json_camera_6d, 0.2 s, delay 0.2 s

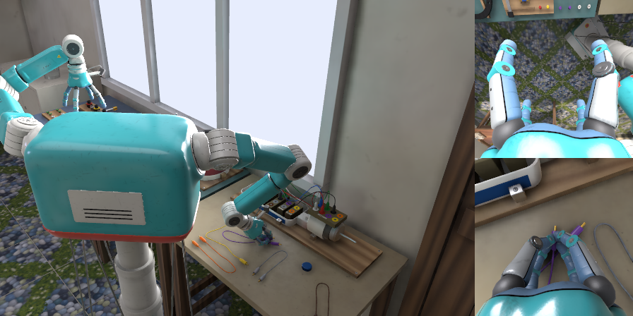R 117 303 1527, 64 49 60, -20 85 -48, 2, tips 0 -2 123, 7 0 125, 0 14 122, -12 0 121. L -566 -199 1465, -1 86 51, 100 4 -4, 126, tips 0 73 123, 73 0 123, 0 -73 123, -73 0 123. Base. Camera 1046, 2 -86 -50
{"right": {"position": [0.117, 0.303, 1.527], "rotation": [0.742, -0.185, -0.645, -0.203, 0.854, -0.479], "gripper": 0.002, "thumb": [0.000, -0.002, 0.123], "index": [0.007, 0.000, 0.125], "middle": [0.000, 0.014, 0.122], "ring": [-0.012, 0.000, 0.121]}, "left": {"position": [-0.566, -0.199, 1.465], "rotation": [0.053, -0.505, 0.862, 0.998, 0.039, -0.038], "gripper": 0.126, "thumb": [0.000, 0.073, 0.123], "index": [0.073, 0.000, 0.123], "middle": [0.000, -0.073, 0.123], "ring": [-0.073, 0.000, 0.123]}, "base": [0.000, 0.000, 0.000]}

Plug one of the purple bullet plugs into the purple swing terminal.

{"right": {"position": [0.116, 0.251, 1.510], "rotation": [0.675, 0.102, -0.731, -0.415, 0.871, -0.262], "gripper": 0.000, "thumb": [0.000, 0.021, 0.106], "index": [-0.028, 0.000, 0.095], "middle": [0.000, -0.015, 0.101], "ring": [0.015, 0.000, 0.101]}, "left": {"position": [-0.566, -0.199, 1.465], "rotation": [0.053, -0.504, 0.862, 0.998, 0.040, -0.038], "gripper": 0.126, "thumb": [0.000, 0.073, 0.123], "index": [0.073, 0.000, 0.123], "middle": [0.000, -0.073, 0.123], "ring": [-0.073, 0.000, 0.123]}, "base": [0.000, 0.000, 0.000]}
